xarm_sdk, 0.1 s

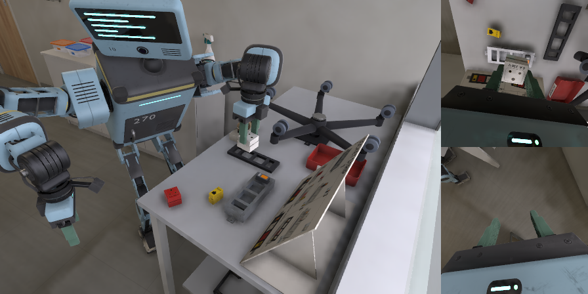R 556 -400 120, 0 -1 -100, 98 -17 0, 65. L 588 112 235, -1 0 -100, -25 97 0, 44. Base. Camera 1112 -352 681, -67 46 -58, 55 83 2
right.set_servo_cartesian([555.9, -400.0, 120.2, 179.8, 0.3, 79.9])
right.set_gripper_position(500)
left.set_servo_cartesian([587.8, 112.0, 234.7, 179.9, -0.5, -165.8])
left.set_gripper_position(338)
base.move(0.0, 0.0, 0.0)

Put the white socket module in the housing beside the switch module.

right.set_servo_cartesian([556.1, -400.3, 120.2, 179.9, 0.3, 79.9])
left.set_servo_cartesian([590.8, 114.7, 220.7, 179.9, -0.5, -165.3])
left.set_gripper_position(261)
base.move(0.0, -0.1, 0.0)
